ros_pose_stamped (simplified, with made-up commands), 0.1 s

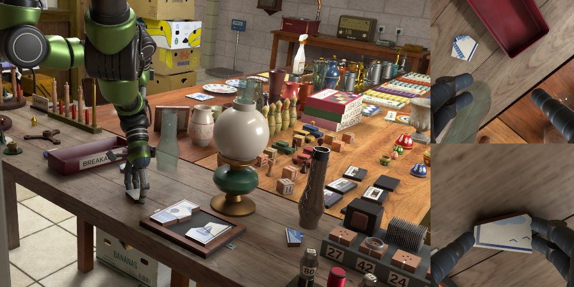R 301 88 800, 0 0 -100, 8 100 0, 60, tips 0 -39 145, 12 39 147, -12 39 147. L 412 342 953, 0 0 -100, 46 89 0, 66, tips 0 42 145, 12 -41 147, -12 -41 147. Base. Camera -172 -964 1380, 53 78 -34, 84 -53 9
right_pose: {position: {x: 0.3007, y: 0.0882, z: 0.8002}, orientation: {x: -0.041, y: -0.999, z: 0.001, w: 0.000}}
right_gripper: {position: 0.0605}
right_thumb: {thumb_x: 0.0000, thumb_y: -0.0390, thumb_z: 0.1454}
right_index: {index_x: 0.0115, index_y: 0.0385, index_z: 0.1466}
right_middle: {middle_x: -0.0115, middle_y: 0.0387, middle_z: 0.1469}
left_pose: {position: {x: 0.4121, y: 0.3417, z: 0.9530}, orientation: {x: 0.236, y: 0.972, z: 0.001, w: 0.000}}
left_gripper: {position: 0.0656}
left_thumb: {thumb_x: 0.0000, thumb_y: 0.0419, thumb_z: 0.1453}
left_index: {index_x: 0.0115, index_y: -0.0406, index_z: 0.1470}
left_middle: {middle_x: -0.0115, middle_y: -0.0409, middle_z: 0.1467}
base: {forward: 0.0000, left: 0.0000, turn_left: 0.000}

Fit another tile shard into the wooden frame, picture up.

right_pose: {position: {x: 0.3024, y: 0.0841, z: 0.8272}, orientation: {x: -0.027, y: -1.000, z: -0.001, w: 0.000}}
right_gripper: {position: 0.0457}
right_thumb: {thumb_x: 0.0000, thumb_y: -0.0271, thumb_z: 0.1442}
right_index: {index_x: 0.0115, index_y: 0.0286, index_z: 0.1456}
right_middle: {middle_x: -0.0115, middle_y: 0.0287, middle_z: 0.1459}
left_pose: {position: {x: 0.4120, y: 0.3417, z: 0.9530}, orientation: {x: 0.236, y: 0.972, z: 0.001, w: 0.000}}
left_gripper: {position: 0.0661}
left_thumb: {thumb_x: 0.0000, thumb_y: 0.0421, thumb_z: 0.1454}
left_index: {index_x: 0.0115, index_y: -0.0410, index_z: 0.1470}
left_middle: {middle_x: -0.0115, middle_y: -0.0415, middle_z: 0.1467}
base: {forward: -0.0001, left: 0.0000, turn_left: 0.000}
